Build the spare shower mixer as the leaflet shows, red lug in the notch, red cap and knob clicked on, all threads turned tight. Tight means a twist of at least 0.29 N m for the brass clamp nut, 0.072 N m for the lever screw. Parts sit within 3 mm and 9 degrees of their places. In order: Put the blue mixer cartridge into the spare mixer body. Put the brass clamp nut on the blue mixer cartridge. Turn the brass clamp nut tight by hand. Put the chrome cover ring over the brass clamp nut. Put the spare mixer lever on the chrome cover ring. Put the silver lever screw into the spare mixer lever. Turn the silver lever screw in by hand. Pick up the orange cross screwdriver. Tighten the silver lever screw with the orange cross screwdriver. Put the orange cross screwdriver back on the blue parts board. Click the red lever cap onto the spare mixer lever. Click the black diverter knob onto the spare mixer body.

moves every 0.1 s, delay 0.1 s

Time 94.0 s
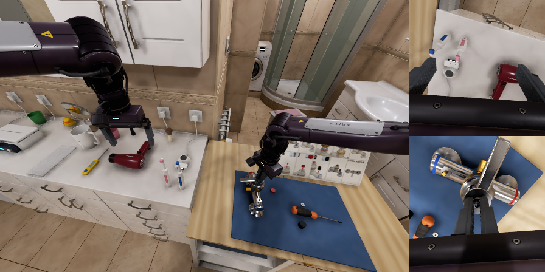C541 R560647346500600500456500590008e602544294 L442587339500600500400500499110e402507275

R500499498
hold
hold
hold
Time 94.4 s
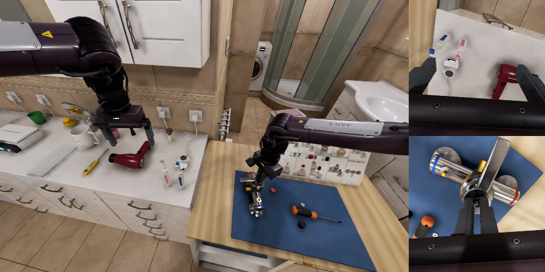C541 R560647346500600500456500590008e602544294 L442587339500600500400500499110e402507275

hold
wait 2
R500500498500504500500
R500500498500522500500
R500500498500541500500
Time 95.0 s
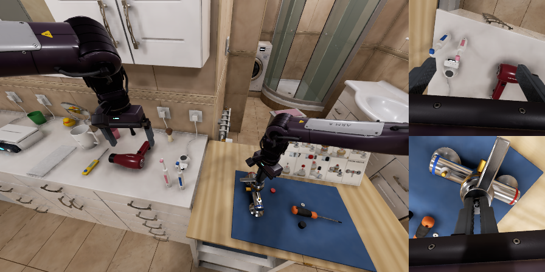C541 R560647346500600500458500591008e602544293 L442587339500600500400500499110e402507275

R500500498500550500500
R500500498500553500500
R500500498500553500500
R500500498500552500500
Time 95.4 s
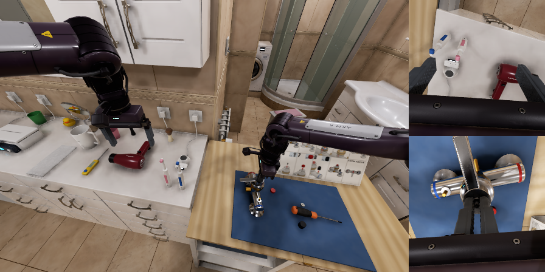C541 R560647346500600500527500596008e603548293 L442587339500600500400500499110e402507275

R500500498500552500500e500507501
R500500498501552500500
R500500498501553500500e499503501
R500500498500553500500e496500503
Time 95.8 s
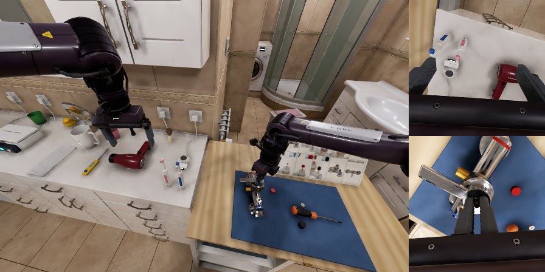C541 R560647346500600500588500548008e605552292 L442587339500600500400500499110e402507275

R500500498500552500500
R500500498500552500500e498500502
R500500498500552500500
R500500498500552500500e498502502
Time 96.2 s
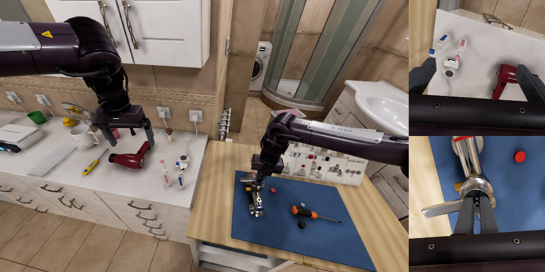C541 R560647346500600500595500470008e605552292 L442587339500600500400500499110e402507275

R500500498500552500500e496498503
R500500498500552500500
R500500498500552500500e498501502
R500500498500552500500e498498502
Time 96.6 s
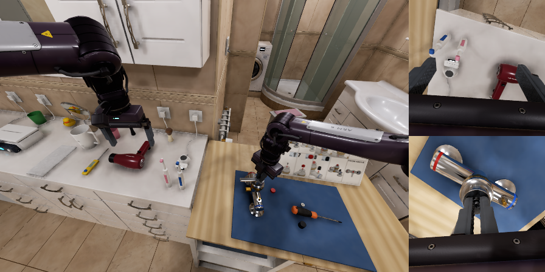C541 R560647346500600500536500407008e605552292 L442587339500600500400500499110e403507275

R500500498500552500500
R500500498500552500500e498499502
R500500498500553501500
R500500498500553500500e498502502
